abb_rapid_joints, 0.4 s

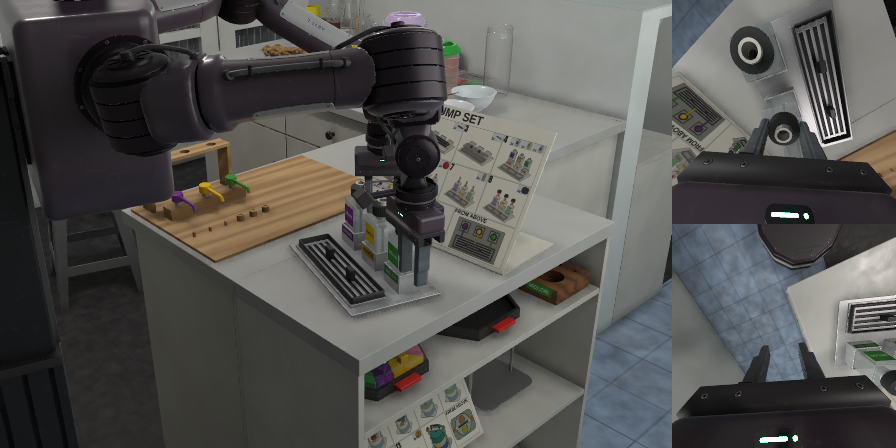R joints 100 32 -118 96 -66 6 155, 491 -156 159, 0 0 -100, 4 100 0, 40. L joints 99 12 -133 64 -55 24 -149, 598 140 135, 0 0 -100, -90 44 0, 42. Torso joints 819. Base. Camera -101 -1121 783, 39 82 -43, 90 -43 -1
T_ROB_R: MoveAbsJ [100.3,32.3,-118.5,96.3,-66.2,5.8,155.4], vmax, fine, tool0;
T_ROB_R: g_MoveTo 40.4;
T_ROB_L: MoveAbsJ [99.1,11.8,-132.7,64.4,-55.3,24.3,-149.1], vmax, fine, tool0;
T_ROB_L: g_MoveTo 41.9;
Set_torso [818.8];
Set_base [0.0,0.0,0.0];

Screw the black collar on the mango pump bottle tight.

T_ROB_L: MoveAbsJ [99.2,11.8,-132.9,64.4,-55.3,24.4,-149.6], vmax, fine, tool0;
T_ROB_L: g_MoveTo 60.7;
